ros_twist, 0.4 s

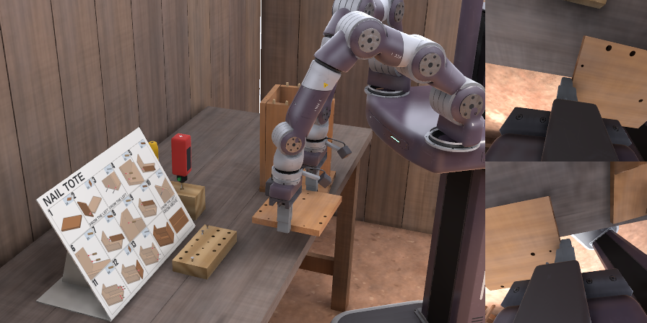R 364 47 856, -2 -2 -100, -58 -81 3, 0. L 490 217 859, 3 1 -100, -58 -81 -3, 0. Base. Camera 898 1525 1663, -21 -88 -42, -97 23 0

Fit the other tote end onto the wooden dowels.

right_twist: {linear: {x: 0.000, y: 0.000, z: -0.066}, angular: {x: 0.00, y: 0.00, z: 0.00}}
right_gripper: {position: 0.000}
left_twist: {linear: {x: 0.000, y: 0.001, z: -0.066}, angular: {x: 0.00, y: 0.00, z: 0.00}}
left_gripper: {position: 0.000}
cmd_vel: {linear: {x: 0.000, y: 0.000}, angular: {z: 0.000}}
